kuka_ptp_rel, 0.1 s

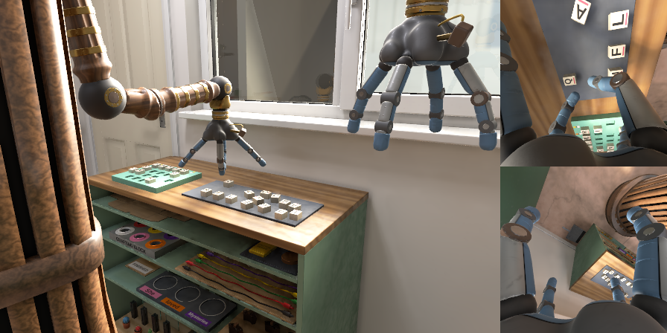R joints 87 87 -121 132 66 -70 -40, 416 -417 319, 0 0 -100, 0 100 0, 195, tips 0 -110 179, 109 0 179, 0 109 179, -109 0 179. L joints -31 4 38 94 -2 -96 39, 560 284 87, 0 0 -100, -69 -73 0, 30, tips 0 25 179, 146 0 158, 0 -25 179, -146 0 157. Torso joints 621. Base. Camera -180 -648 419, 66 70 -26, 73 -69 -1

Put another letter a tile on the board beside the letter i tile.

L: PTP_REL {A1 -0.64, A2 -0.01, A3 -1.55, A4 -0.02, A5 -0.08, A6 -0.03, A7 -6.26}
L: GRIP(29.9)
